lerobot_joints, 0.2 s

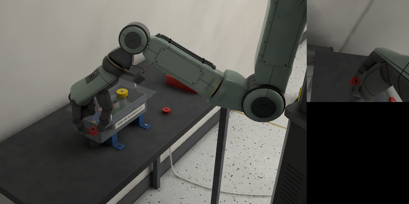R joints -49 -3 121 16 -84 -23, 318 379 942, 1 1 -100, 26 96 1, 10, tips 20 34 148, 22 74 150, 8 53 77, -13 50 69. Torso joints 735. Camera -471 643 1528, 74 -42 -53, -50 -87 0
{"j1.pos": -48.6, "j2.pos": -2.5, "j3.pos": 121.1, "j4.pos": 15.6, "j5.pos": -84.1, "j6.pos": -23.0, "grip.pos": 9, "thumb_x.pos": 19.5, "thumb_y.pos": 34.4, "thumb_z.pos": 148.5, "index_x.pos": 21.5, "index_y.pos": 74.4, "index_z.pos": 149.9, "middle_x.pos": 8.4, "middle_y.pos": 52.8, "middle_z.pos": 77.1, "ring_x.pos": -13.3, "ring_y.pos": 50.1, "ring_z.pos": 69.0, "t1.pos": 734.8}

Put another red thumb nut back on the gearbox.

{"j1.pos": -41.9, "j2.pos": 0.1, "j3.pos": 122.2, "j4.pos": 23.8, "j5.pos": -92.7, "j6.pos": -34.4, "grip.pos": 0, "thumb_x.pos": 20.3, "thumb_y.pos": 43.7, "thumb_z.pos": 146.1, "index_x.pos": 22.8, "index_y.pos": 64.8, "index_z.pos": 147.1, "middle_x.pos": 8.4, "middle_y.pos": 53.5, "middle_z.pos": 76.2, "ring_x.pos": -13.3, "ring_y.pos": 50.7, "ring_z.pos": 67.7, "t1.pos": 734.8}
